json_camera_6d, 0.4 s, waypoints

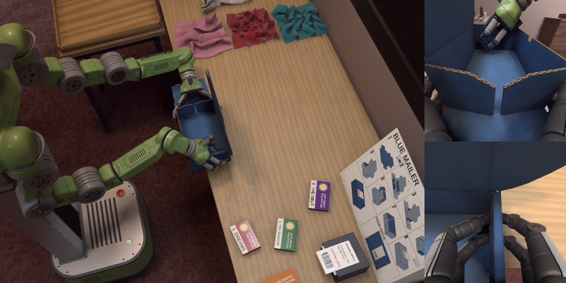R 34 67 1818, 72 29 63, 23 76 -61, 5, tips 18 -13 143, 18 8 144, -18 5 144, -18 -15 143. L -56 -103 1930, 23 94 -23, -97 23 -4, 126, tips 19 91 136, 18 -90 136, -18 -88 138, -18 90 136. Base. Camera 2398, -9 -50 -86
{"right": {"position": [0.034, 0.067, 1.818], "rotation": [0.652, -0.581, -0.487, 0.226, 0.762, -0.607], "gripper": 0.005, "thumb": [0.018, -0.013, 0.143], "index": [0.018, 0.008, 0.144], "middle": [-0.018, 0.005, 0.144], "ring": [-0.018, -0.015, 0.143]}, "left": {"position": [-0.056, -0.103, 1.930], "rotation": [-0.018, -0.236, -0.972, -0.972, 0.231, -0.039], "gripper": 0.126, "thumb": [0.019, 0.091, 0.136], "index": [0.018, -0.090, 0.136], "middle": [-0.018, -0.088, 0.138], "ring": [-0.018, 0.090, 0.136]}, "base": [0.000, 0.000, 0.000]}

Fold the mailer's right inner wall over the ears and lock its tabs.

{"right": {"position": [0.033, 0.067, 1.821], "rotation": [0.650, -0.584, -0.486, 0.235, 0.763, -0.603], "gripper": 0.009, "thumb": [0.018, -0.015, 0.144], "index": [0.018, 0.011, 0.145], "middle": [-0.018, 0.008, 0.145], "ring": [-0.018, -0.018, 0.144]}, "left": {"position": [-0.055, -0.103, 1.930], "rotation": [-0.020, -0.233, -0.972, -0.971, 0.237, -0.036], "gripper": 0.126, "thumb": [0.019, 0.090, 0.137], "index": [0.018, -0.091, 0.135], "middle": [-0.018, -0.090, 0.136], "ring": [-0.018, 0.088, 0.137]}, "base": [0.000, 0.000, 0.000]}
